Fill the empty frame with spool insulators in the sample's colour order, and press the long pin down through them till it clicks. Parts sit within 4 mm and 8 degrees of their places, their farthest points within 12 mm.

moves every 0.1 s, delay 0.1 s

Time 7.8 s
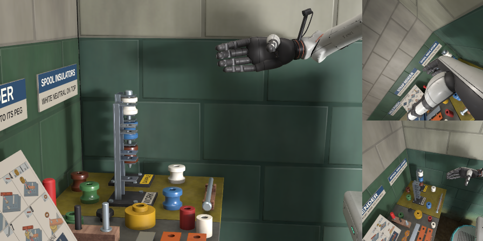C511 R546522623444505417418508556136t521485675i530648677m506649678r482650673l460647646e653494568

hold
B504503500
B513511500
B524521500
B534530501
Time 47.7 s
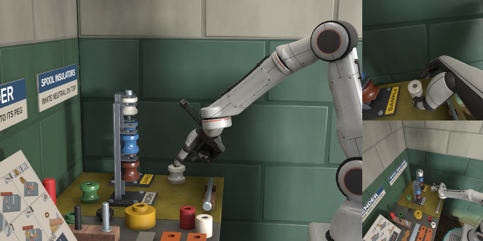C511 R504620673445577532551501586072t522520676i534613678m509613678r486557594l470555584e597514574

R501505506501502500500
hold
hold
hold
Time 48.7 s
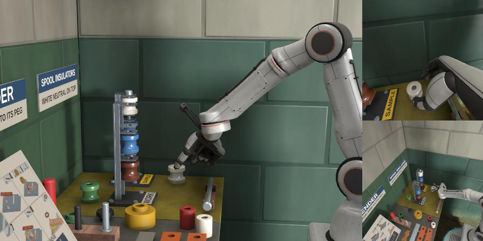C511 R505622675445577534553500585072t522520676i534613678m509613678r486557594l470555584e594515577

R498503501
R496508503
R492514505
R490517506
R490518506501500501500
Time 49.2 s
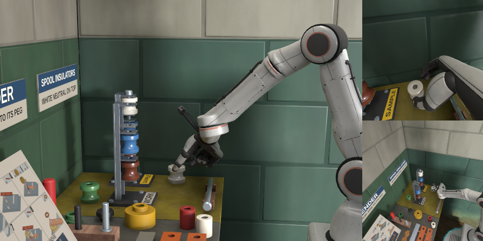C511 R502627677445577534553500585072t522520676i534613678m509613678r486557594l470555584e589517580

R491515505t500503500i500497500m500497500
R494511503t500509500i500491500m500491500
R497506502t500512500i500488500m500487500
R499501501t500510500i500495500m500494500
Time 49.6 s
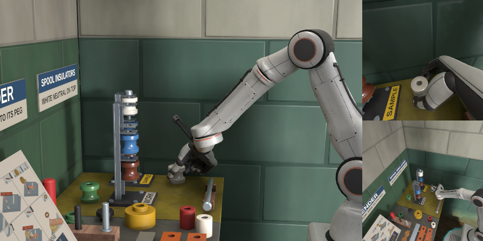C511 R498633679445576534553500585060t522525677i534606678m509607678r486557594l470555584e584520583

Rt500503500i500495500m500496500
Rt500498500i500499500m500498499
Rt500507499i499494499m500493498r500501498l500501499
Rt501518496i499491498m500490497r500500496l501500496
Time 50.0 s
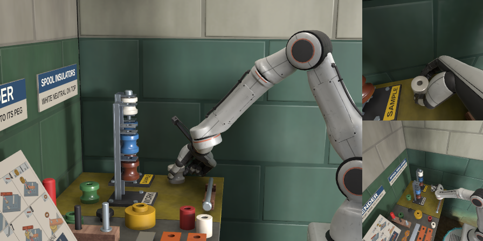C511 R498633679445576535553500585051t522529677i534601678m509601678r486557594l470555584e584520583

Rt502524495i499488498m500489497r500500496l501501496
Ri499489498r500500496l501501496
R501500500t502523495i499486497m499489497r500500496l501501496
Rr500501496
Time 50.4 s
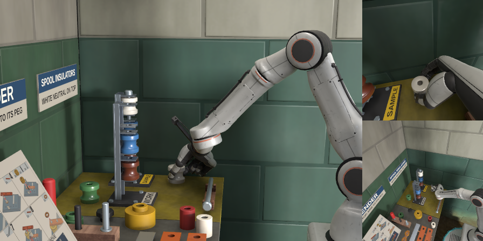C511 R498633679445576535553500585045t521533676i534600678m509598677r486557589l470557579e584520583

Rt502524494r500501496l500501497
R501499499r500501496l500501497
R502494499
R503487498r500501496l500501497
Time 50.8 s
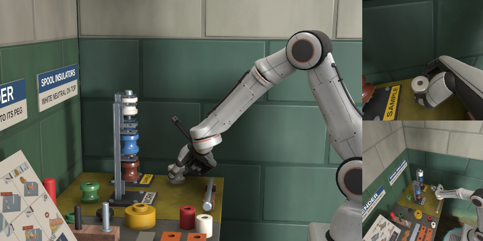C511 R498633679445576535553500585045t521533676i534599678m509598677r486558584l470558575e584520583

R502475492501498501500
R501464485501496502500
R498459477502494502500r499502499l500501499
R496458472502494502500
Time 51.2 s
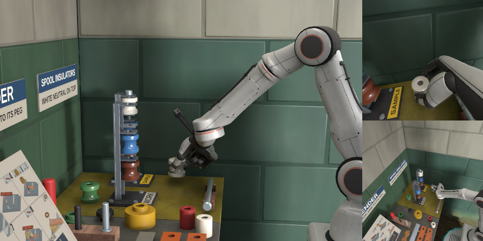C511 R498622675442575533550500587045t521533676i534599678m509598677r486558581l469559573e593515576

R493460469502494503500
R492461467502494503500t504524495r500502499
R491461465502493503500
R491463466502493504500
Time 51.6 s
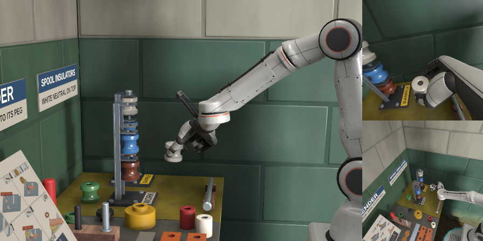C511 R495604661437571531542498591045t521533676i534599678m509598677r486561580l469560572e605512567

R491463466502493504500
R491463465502493504500
R490463465501493505500
R490465467501493505500
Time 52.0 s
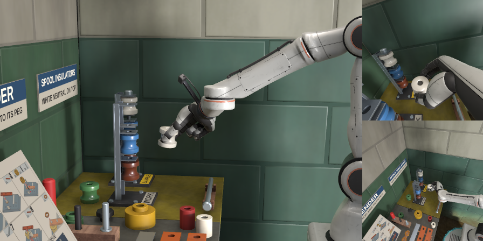C511 R490589646430566527533496594045t521533676i534599678m509597677r486561579l469560572e617510561

R491467469502493505500
R491470472501493506500
R491476478501493506500
R492483485501494504500
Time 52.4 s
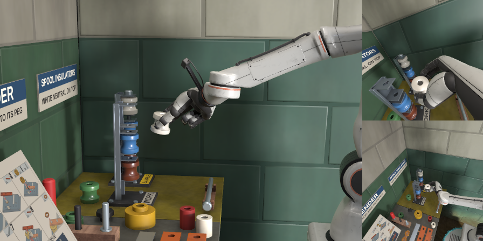C511 R485575633423560522524496597045t522532676i534599678m509597677r486561579l469560572e625511559

R492490492500496503500
R493495498
R496499501
hold
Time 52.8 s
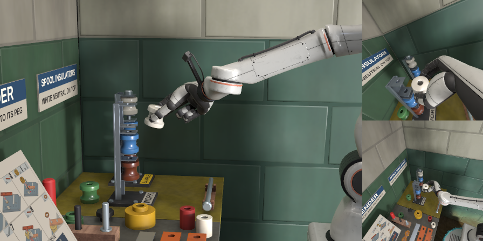C511 R482572630420558518520497598045t522532676i534599678m509597677r486561579l469560572e624511559

hold
hold
hold
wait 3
R496498502498502499500
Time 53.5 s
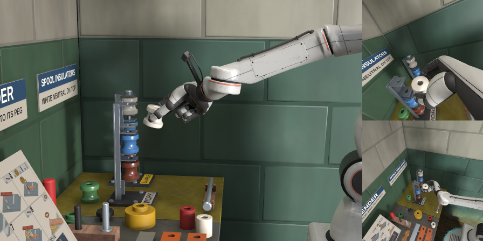C511 R482572630420558518520497598045t521533676i534599678m509597677r486561579l469560572e624511559

R491498502496503497500
R488499501496502497500
R488500501498501498500
R491499501500500495500
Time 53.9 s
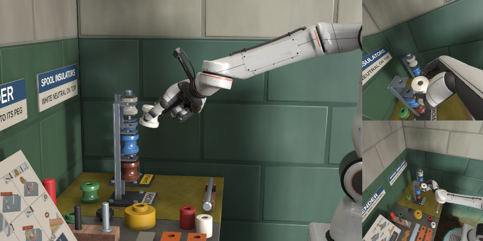C511 R477572631423561518523501597045t522533676i534599678m509597677r486561579l469560572e618510561

R492499501500499492500
R493498501499500489500
R493498501498500487500
R492497501499500488500
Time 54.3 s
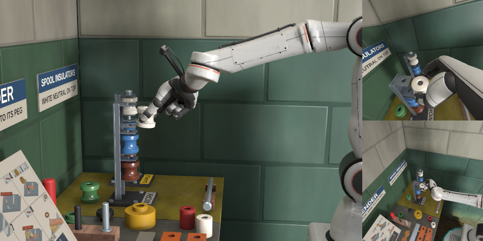C511 R474572631434573516523499597045t522533676i534599678m509597677r486561579l469560572e611511563

R492496501499500492500
R493497501499500496500
R495498501500500498500
R498498500
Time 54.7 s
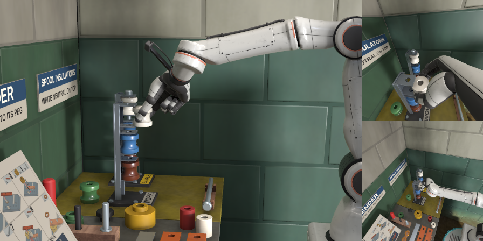C511 R471572631440579516523498597045t522533676i534599678m509597677r486561579l469560572e606511564

hold
Rm499490498
hold
R500499501
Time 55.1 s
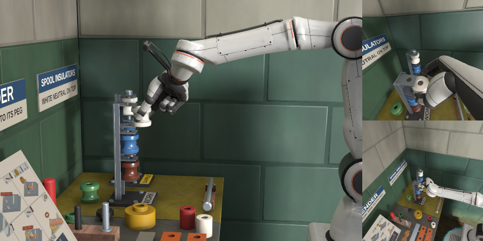C511 R471572631441579516523498597045t522532676i534599678m509597678r486561579l469560572e605511564

R495499501
R490499501
R486499501
R484499502500500501500
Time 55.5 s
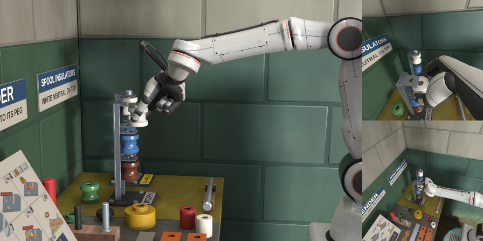C511 R467572631441579516523498597045t522532676i534599678m509597678r486561579l469560572e602512564

R485499502
R488500501
R493500500
hold
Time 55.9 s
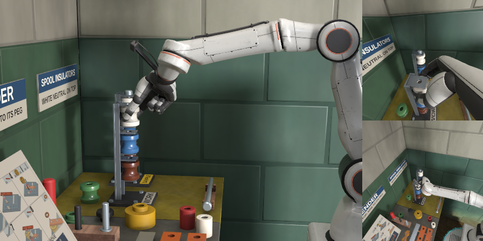C511 R461572632440579516523498597045t522532676i534599678m509597678r486561579l469560572e596513566

hold
hold
Rt501512498i499493499m500495499
Rt499500500i500499500m500499500
Rt500499500i500501500m500501500
